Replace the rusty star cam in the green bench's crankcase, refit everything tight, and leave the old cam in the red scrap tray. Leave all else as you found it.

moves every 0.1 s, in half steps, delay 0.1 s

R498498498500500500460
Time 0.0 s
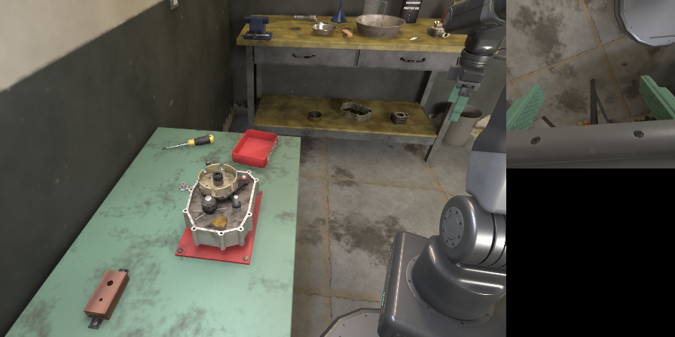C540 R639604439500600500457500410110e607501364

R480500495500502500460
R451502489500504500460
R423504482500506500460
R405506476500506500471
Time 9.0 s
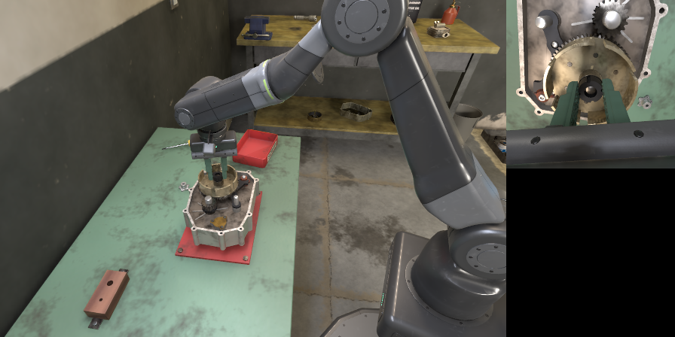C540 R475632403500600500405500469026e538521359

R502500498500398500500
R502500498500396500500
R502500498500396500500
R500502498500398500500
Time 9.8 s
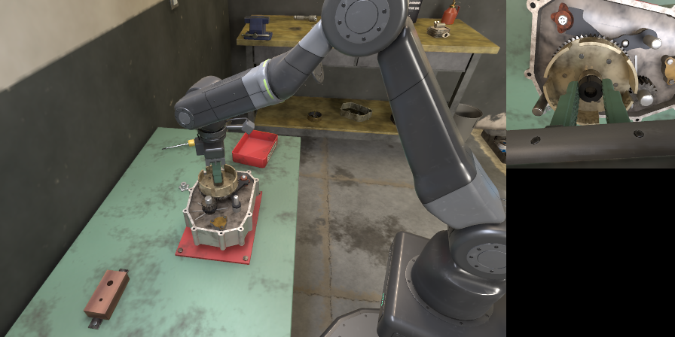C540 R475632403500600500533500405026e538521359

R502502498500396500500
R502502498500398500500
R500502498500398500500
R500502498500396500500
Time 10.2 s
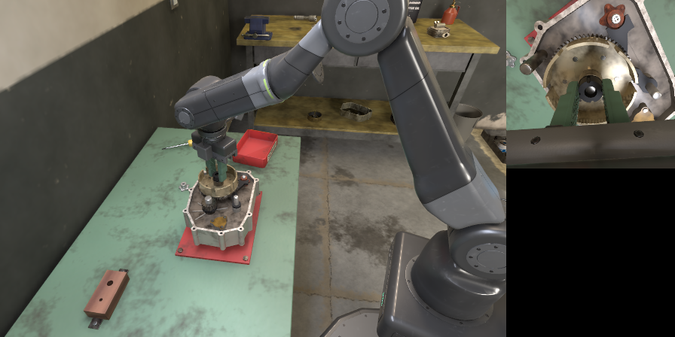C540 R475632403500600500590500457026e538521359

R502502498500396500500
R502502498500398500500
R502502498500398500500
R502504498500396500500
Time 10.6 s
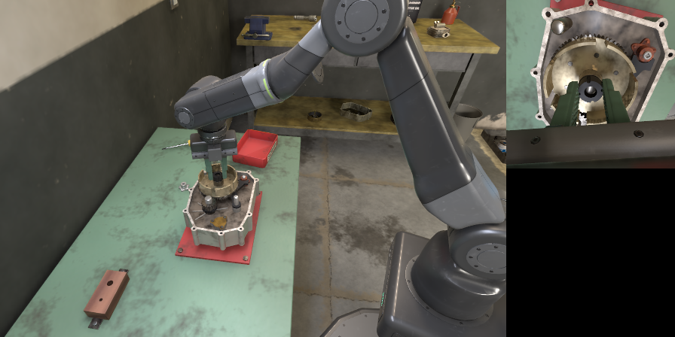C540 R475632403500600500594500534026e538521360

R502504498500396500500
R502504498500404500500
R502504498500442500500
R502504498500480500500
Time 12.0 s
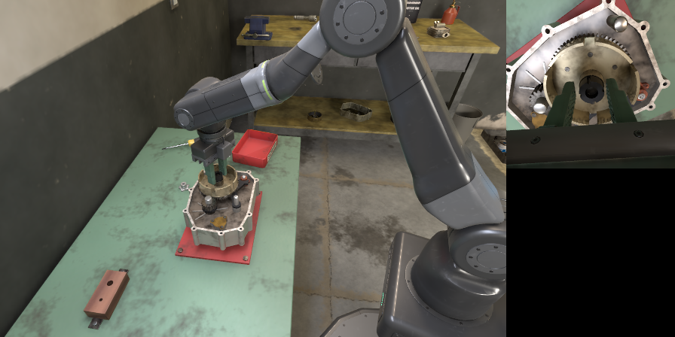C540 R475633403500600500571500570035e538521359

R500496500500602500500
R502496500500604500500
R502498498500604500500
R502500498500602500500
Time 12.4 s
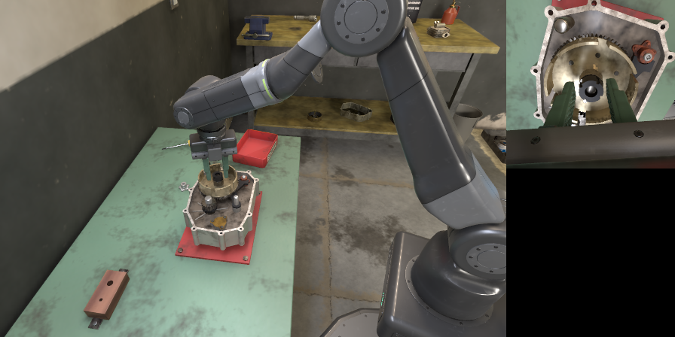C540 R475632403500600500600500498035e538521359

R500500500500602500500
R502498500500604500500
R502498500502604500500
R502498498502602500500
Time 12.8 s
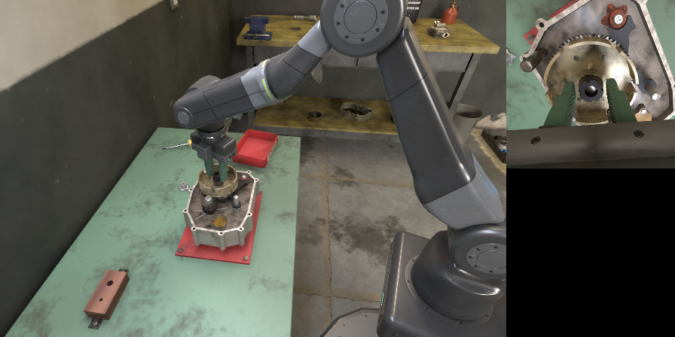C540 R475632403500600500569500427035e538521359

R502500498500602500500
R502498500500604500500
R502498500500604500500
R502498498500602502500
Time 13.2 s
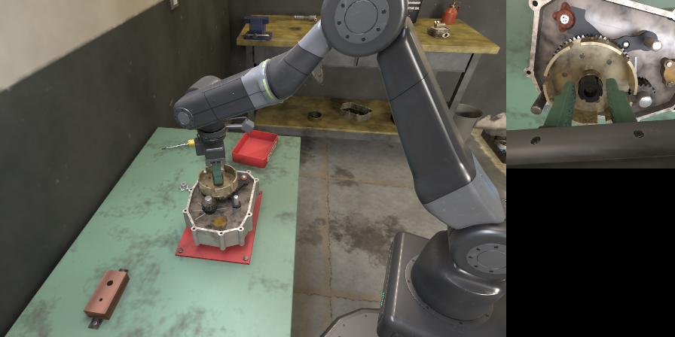C540 R475632403500600500487500401035e538521359

R502500498500602500500
R502500500500604500500
R500498500500604500500
R502498498500604500500
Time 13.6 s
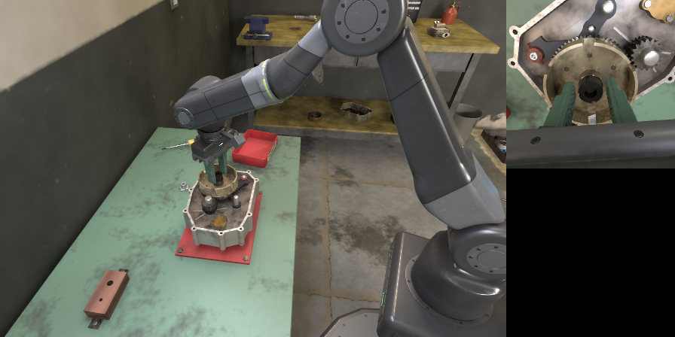C540 R475632403500600500420500440035e538521359

R502498498500604500500
R502498500500602500500
R500498500500602500500
R500500498500604500500
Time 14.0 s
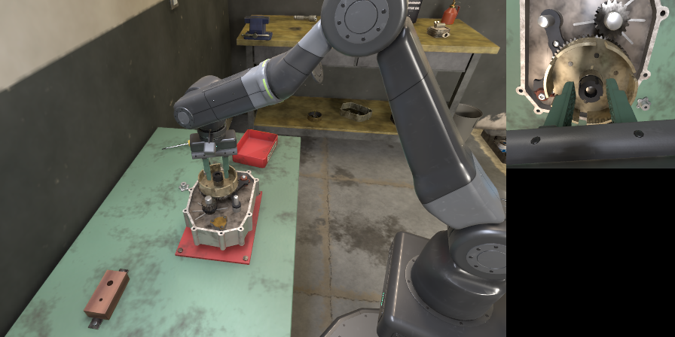C540 R475632403500600500400500505035e538521360

R502500498502604500500
R502498500502602500500
R502498500500602502500
R502498500500604502500
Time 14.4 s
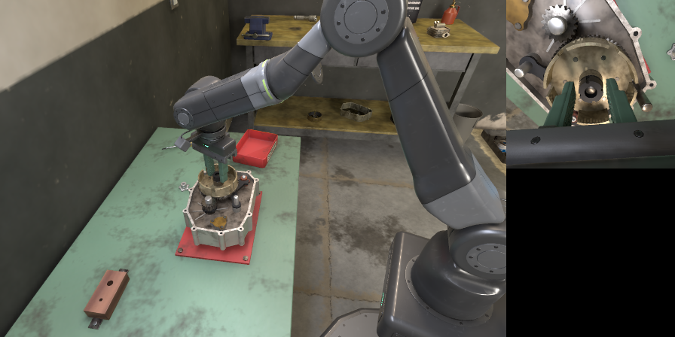C540 R475632403500600500433500575035e538521359

R502498498500604500500
R502498498500602500500
R502500500500596500500
R502500500500560500500
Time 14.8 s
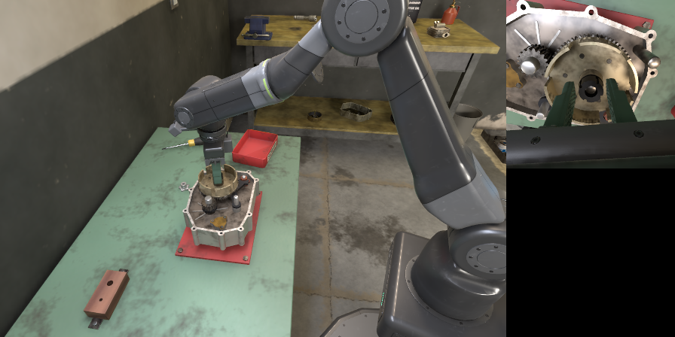C540 R475632403500600500506500600035e538521359

hold
hold
R502498498500500500465
hold
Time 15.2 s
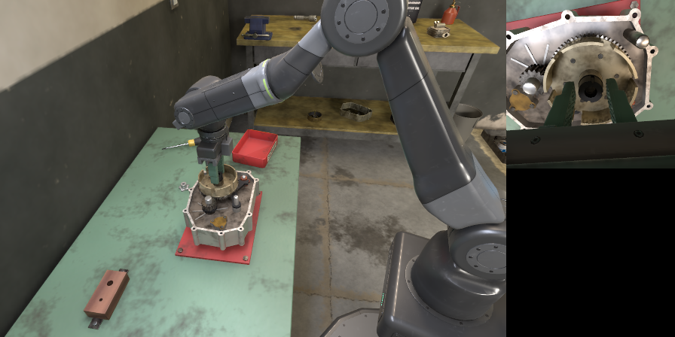C540 R475632403500600500523500597035e538521360

hold
hold
hold
hold
R500498498500492500500
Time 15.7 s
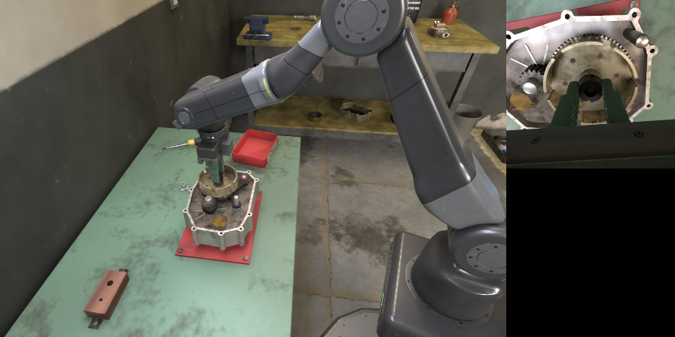C540 R475632403500600500522500597025e538521359

R500498498500456500500
R500498498500416500500
R500498498500400500500
R500498498500396500500
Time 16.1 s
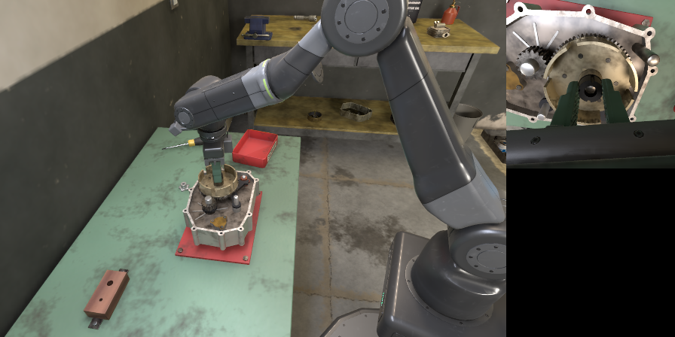C540 R475632403500600500471500596025e538521359

R500498498500396500500
R500498498500396500500
R500498498500396500500
R500498498500396500500
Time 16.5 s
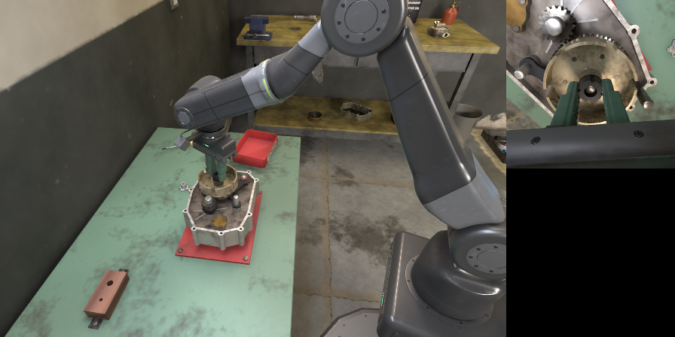C540 R475632403500600500412500547025e538521359

R500498498500396500500
R502498498500396500500
R502498498500396500500
R502498498500396500500
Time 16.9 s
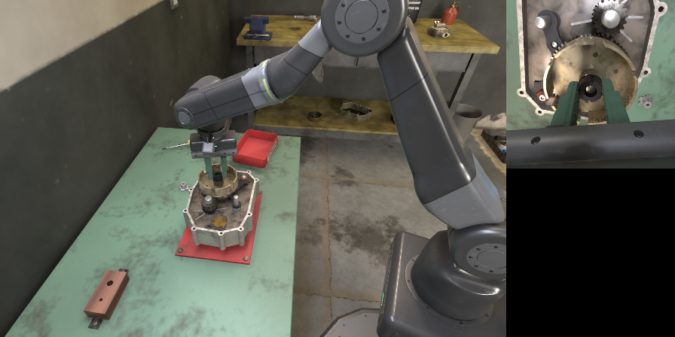C540 R475632403500600500405500470025e538521359

R502498498500396500500
R502498498500396500500
R502498498500396500500
R502498498500396500500
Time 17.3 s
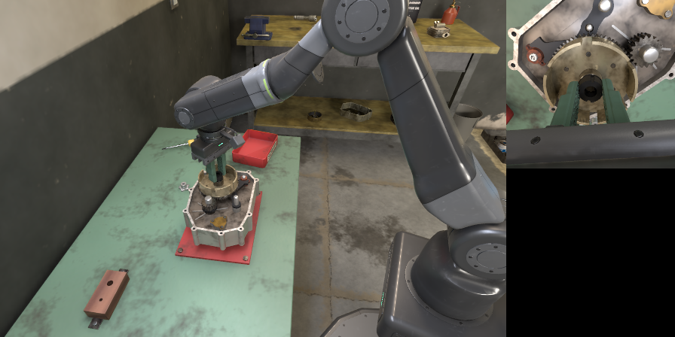C540 R475632403500600500464500407025e538521359

R502498498500398500500
R502498498500398500500
R502498498500396500500
R502498498500396500500
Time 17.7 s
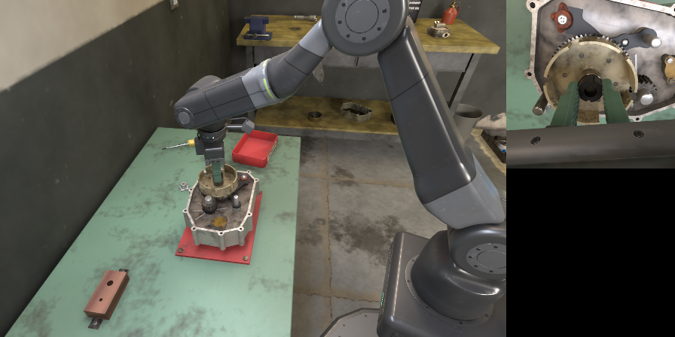C540 R475632403500600500532500405025e538521359

R502498498500398500500
R502498498500398500500
R502498498500396500500
R502498500500396500500
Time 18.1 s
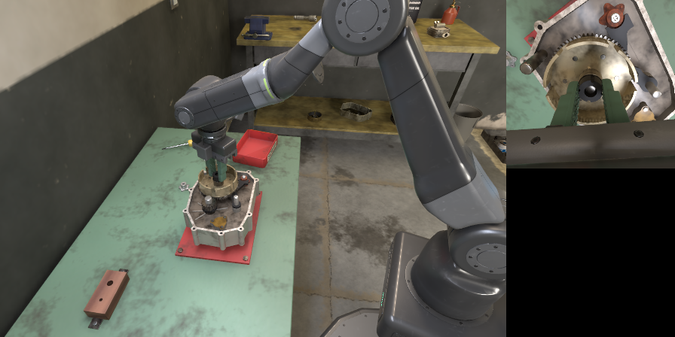C540 R475632403500600500590500456025e538521359

R502496500500396500500
R502496500500396500500
R502496500500398500500
R502496500500398500500
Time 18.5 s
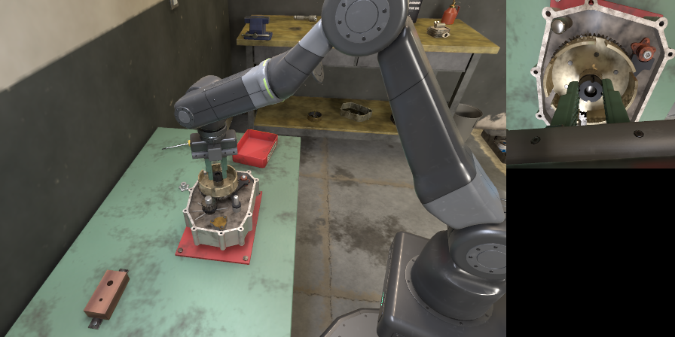C540 R475632403500600500594500534025e538521359

R502496500500396500500
R500496498500404500500
R500496498500440500500
hold
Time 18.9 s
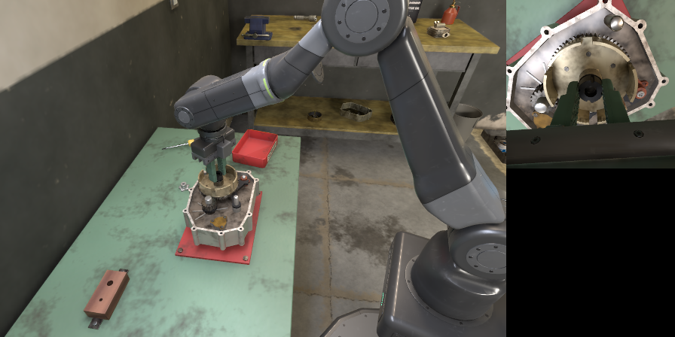C540 R475632403500600500555500584025e538521359

hold
hold
R500496500500500500510
hold
hold
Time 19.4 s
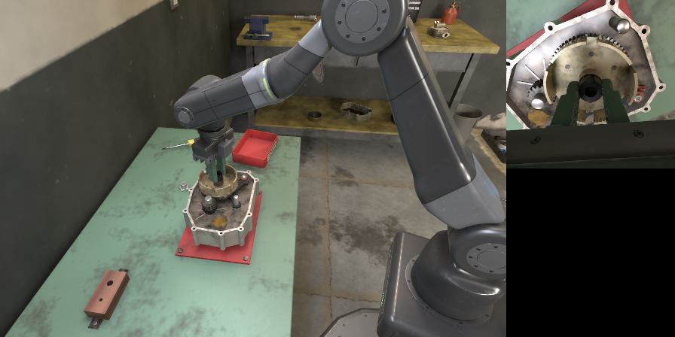C540 R475632403500600500553500585035e538521359

R502498498
R504500498500524500500
R502500498500566500500
R502500500500594500500
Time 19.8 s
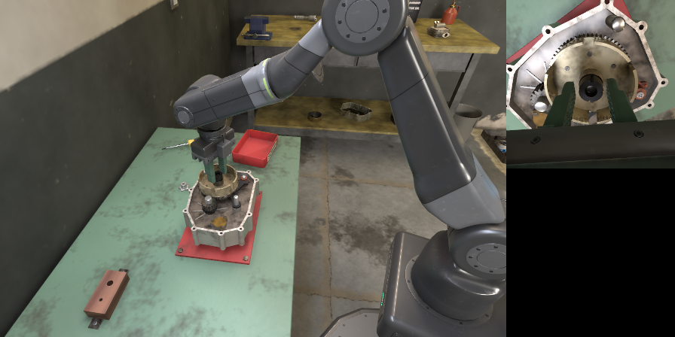C540 R475632403500600500578500563035e538521359

R502500500500602500500
R502498498500604500500
R502498498500604500500
R502498498500602500500
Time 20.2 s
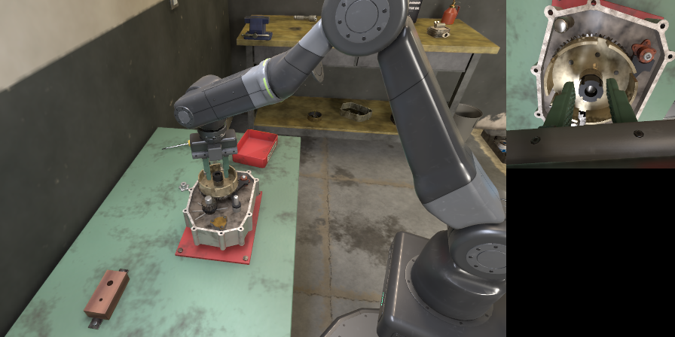C540 R475632403500600500599500488035e538521359

R502498500500602500500
R502498500500604500500
R502498500500604498500
R502498498500602498500
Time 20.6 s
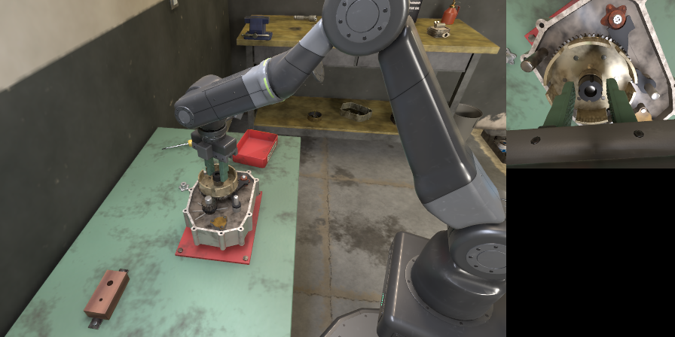C540 R475632403500600500561500421035e538521359

R500500498500602500500
R500500500500604500500
R502498500500604500500
R502498498502602500500
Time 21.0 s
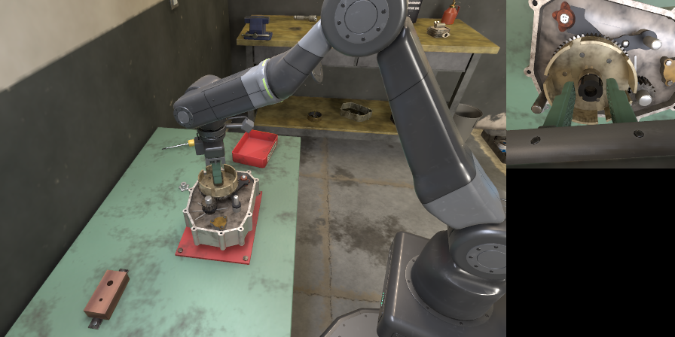C540 R475632403500600500496500400035e538521359

R502498498502602500500
R502498500500604500500
R502498500500604500500
R502500498500602500500
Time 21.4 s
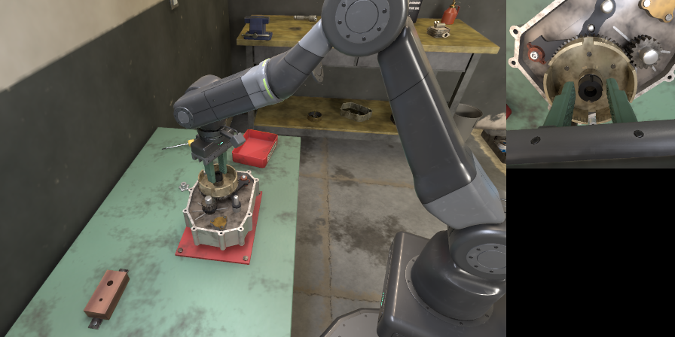C540 R475632403501600500420501440035e538521359

R502500498500602502500
R502498500500604502500
R502498500500604500500
R500498498500602500500
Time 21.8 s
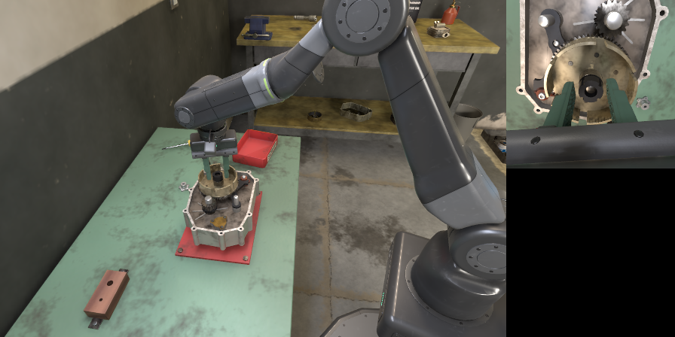C540 R475632403500600500400500505035e538521359

R500498498500602500500
R502498500500604500500
R502500500500604500500
R502498498500602500500
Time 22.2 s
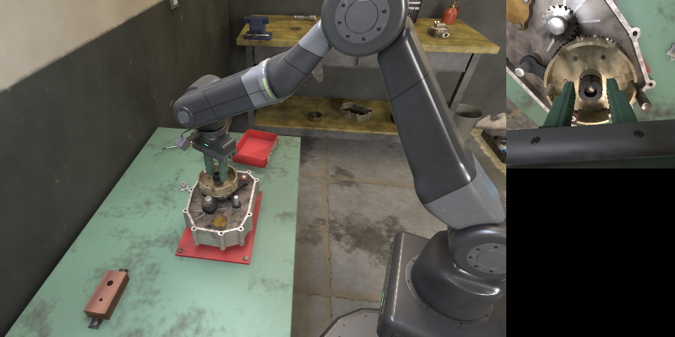C540 R475632403500600500434500575035e538521359

R502498498500602500500
R502498500502604500500
R502500500502604500500
R502498498500578500500
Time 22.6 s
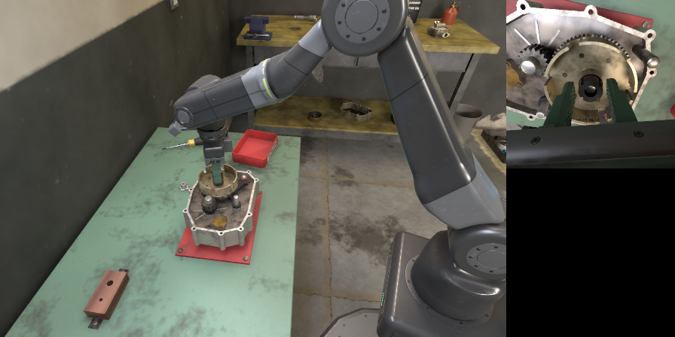C540 R475632403500600500507500600035e538521359

R502498498500536500500
hold
hold
R500498500500500502465
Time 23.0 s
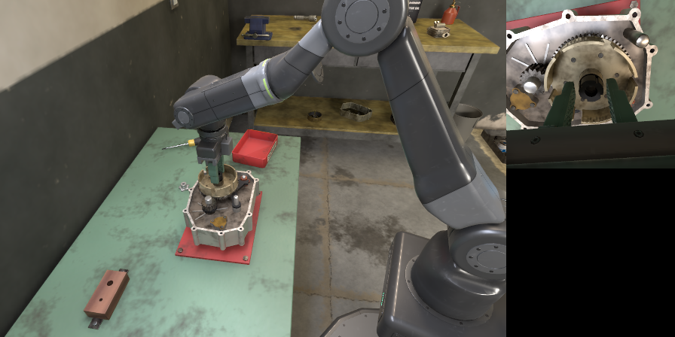C540 R475632403500600500523500597035e538521359

hold
R502498500500500500500
hold
hold
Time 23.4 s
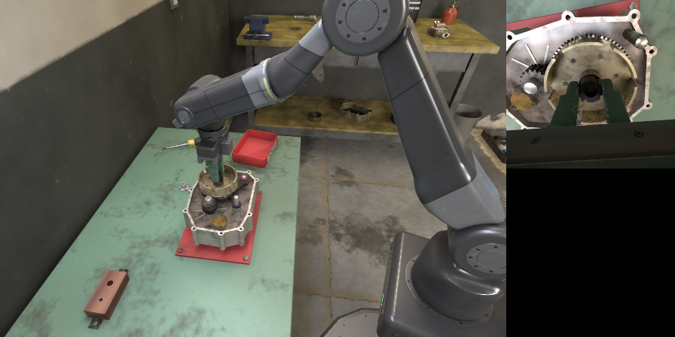C540 R475632403500600500523500597026e538521359

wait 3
R502498498500456500500
R502498498500412500500
R502498498500398500500
R502498498500398500500
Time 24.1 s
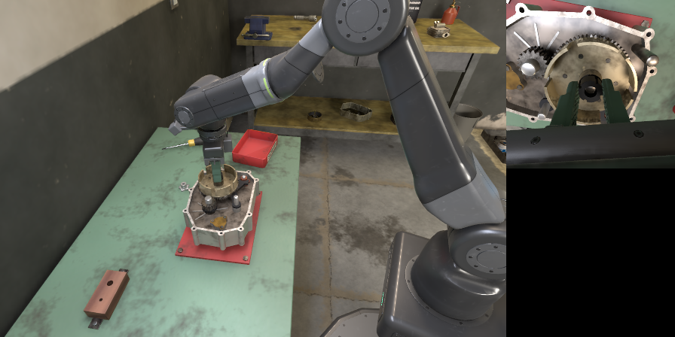C540 R475632403500600500471500596026e538521359

R502498498500396500500
R502496498500396500500
R502496500500398500500
R502496500500398500500
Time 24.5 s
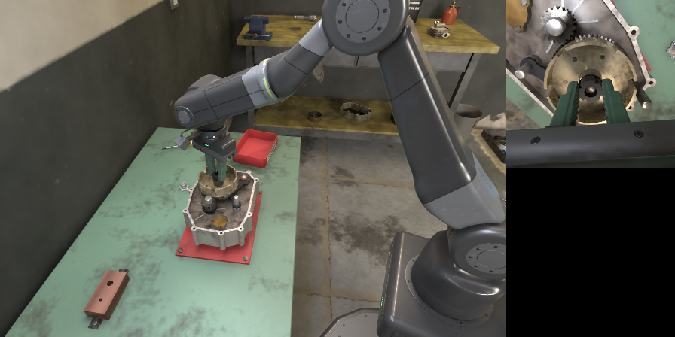C540 R475632403500600500411500546026e538521359

R502496500500396500500
R502496500500396500500
R502496500500396500500
R502494500500396500500
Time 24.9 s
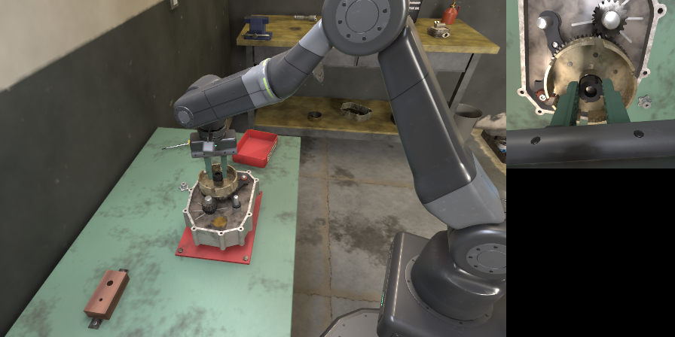C540 R475632403500600500405500469026e538521359

R500494500500398500500
R500494500500398500500
R500494500500396500500
R500494500500396500500
